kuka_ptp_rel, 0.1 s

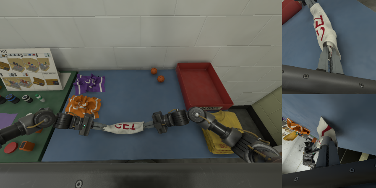R joints 21 32 -51 104 -51 -5 162, 364 -22 852, -2 87 -50, -69 -38 -62, 3. L joints 23 59 -60 104 -38 19 159, 357 214 853, 2 -87 -50, -71 34 -62, 6. Torso joints 824. Base. Head 0 54. Camera 123 0 1509, 58 0 -81, 0 -100 0

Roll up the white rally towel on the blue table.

R: PTP_REL {A1 0.37, A2 -0.25, A3 -0.86, A4 0.64, A5 -0.68, A6 -2.64, A7 -0.01}
R: GRIP(0.0)
L: PTP_REL {A1 0.12, A2 -0.04, A3 -0.52, A4 1.20, A5 -0.42, A6 -3.10, A7 -0.69}
L: GRIP(4.2)
